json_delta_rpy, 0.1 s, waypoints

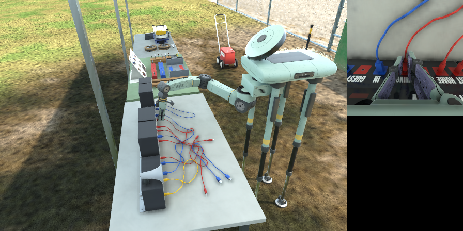R 812 -118 883, 17 0 -98, -2 100 0, 12. Base. Camera 831 1346 1808, -7 -85 -53, -99 12 -7

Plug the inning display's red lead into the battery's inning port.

{"arm": {"position": {"x": 12.1, "y": -0.4, "z": -0.1}, "rotation": {"roll": -0.1, "pitch": -1.6, "yaw": -0.2}, "grip": 0.00}, "base": {"forward": 0.0, "left": 0.6, "turn_left": 0.0}}
